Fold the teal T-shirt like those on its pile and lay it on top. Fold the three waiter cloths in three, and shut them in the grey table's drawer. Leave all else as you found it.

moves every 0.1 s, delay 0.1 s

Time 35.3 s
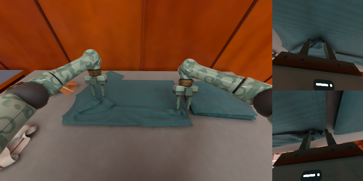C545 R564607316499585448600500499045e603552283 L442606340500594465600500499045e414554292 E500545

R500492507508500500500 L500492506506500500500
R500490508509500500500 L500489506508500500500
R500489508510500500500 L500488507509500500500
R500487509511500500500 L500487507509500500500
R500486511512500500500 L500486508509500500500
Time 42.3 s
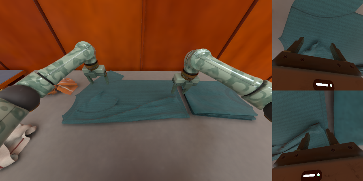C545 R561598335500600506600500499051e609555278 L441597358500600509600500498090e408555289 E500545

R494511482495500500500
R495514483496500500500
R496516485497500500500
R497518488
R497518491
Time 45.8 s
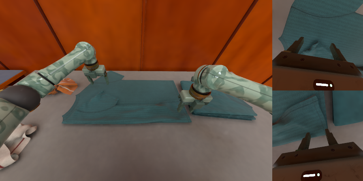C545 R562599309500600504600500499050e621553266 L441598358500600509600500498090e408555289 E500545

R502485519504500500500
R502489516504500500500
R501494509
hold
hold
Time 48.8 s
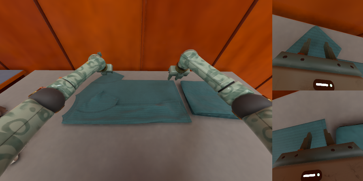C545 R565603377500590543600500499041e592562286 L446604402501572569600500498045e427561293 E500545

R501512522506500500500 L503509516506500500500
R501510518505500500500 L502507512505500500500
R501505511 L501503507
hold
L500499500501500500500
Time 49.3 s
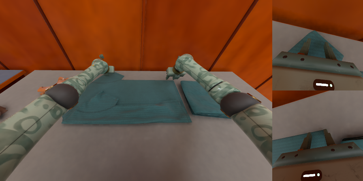C545 R565608385501588548600500499041e586562289 L446607407501567574600500498045e438558295 E500545

hold
hold
R500501500 L500501499
R500503500 L500502498
R500505500 L500504497
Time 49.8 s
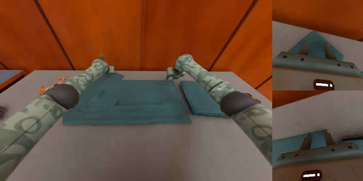C545 R565609385501587548600500499041e586563289 L447608407501567575600500498045e437559295 E500545

R500506500 L500505497
R500507500 L499506497
R500507500 L500505498
R500505500 L500505498
R500504500 L501504498
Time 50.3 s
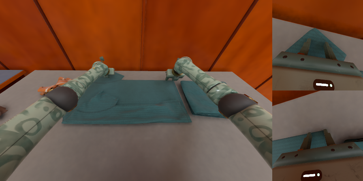C545 R565612385501587548600500499041e585564289 L446611406501567575600500498045e436561294 E500545

R500502500500500500497
R500501499500500500509 L500500499500500500497
hold
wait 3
L500501499
R501501500500500501495 L500502499500500500497
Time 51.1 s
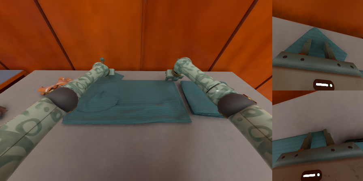C545 R565613385501587549600500499040e585564289 L447612406501566575600500498042e436561294 E500545

R500501500 L500502498
R499501499500500500495 L500502498499500500494
R498501499 L499502498
R498501499499500500496 L499502498500500500495
R497501499 L499502497
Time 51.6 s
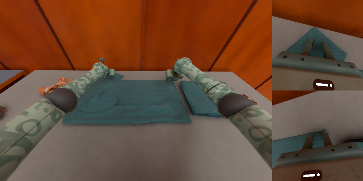C545 R565613385501587549600500499027e584564289 L447612405502566575600499498029e434563294 E500545

R497501500500500500495 L499502497499500500495
R497501499
R497501499500500501496 L500502498499500500495
R497501499 L500502497
R497501500500500500495 L499502497500500501495
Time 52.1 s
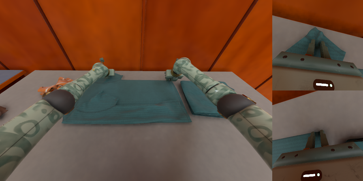C545 R564613385500587549600500499018e584564289 L447612405502566575600499498019e432564293 E500545

R496501500 L499502497
R497501499499500500496 L499502498499500500496
R497501499 L500502498
R497502499500500501497 L499502498499500500497
R496501499 L499502497
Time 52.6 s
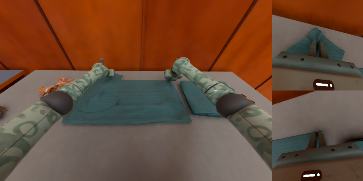C545 R563613385501588548600500499004e584564289 L447612404502566575600499498006e430565293 E500545

R497501499500500500500 L499502497499500500495
R497502500
R497502500 L499502498
hold
hold
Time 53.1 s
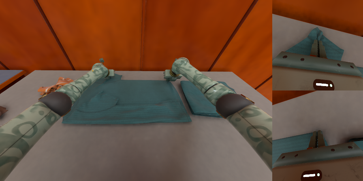C545 R562613385501587549600500499004e583565289 L447612403502566575600499498003e429565293 E500545

hold
R498499499 L499497498
R498497499 L499491497
R499494499 L500486497
R500492498 L500484496499500501500
R500491498 L500483495
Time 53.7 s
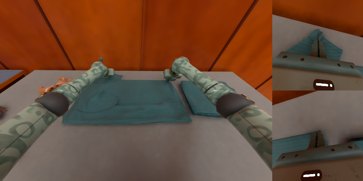C545 R561611385501587549600500499004e584564289 L447608402502567574600499498003e425565292 E500545

R500491497 L500482494499500500500e488494499
R500491497501500500500 L499482493e487494499
R500491496 L500481491499500500500
R501491495 L500481490
R500490495501500500500 L499480489499499500500
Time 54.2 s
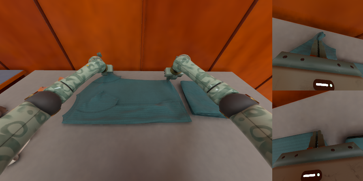C545 R561607383500587549600500499004e587564288 L447598398502569573600500498003e419563291 E500545

R500490494 L499480487
R500490492501500500500 L500479484499500500500
R500489490502500500500 L500478481
R500489488503500500500 L500477479499500500500
R500489487503500500500 L500479476
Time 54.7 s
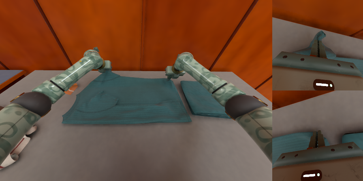C545 R561602380500586552600500499004e593564285 L446589390501569572600500498003e410562288 E500545

R500491486503500500500 L500483474499500500500
R500495486503500500500 L500489473e481498491
R500497486504500500500 L500495473
R500498486504500500500 L500498472
R500500486505500500500 L500500471
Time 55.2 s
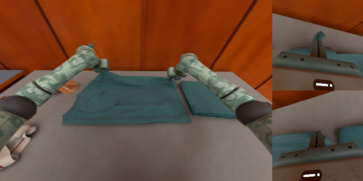C545 R561599372500582558600500499004e600567280 L446583376501570571600500498003e400562283 E500545

R500500487505500500500 L500500472500500500500
R501500486505500500500 L499501472501500500500
R501500487504500500500 L499501473
R500500488504500499500 L500503474501500500500
R500502488504500499500e511502490 L500506476501500500500
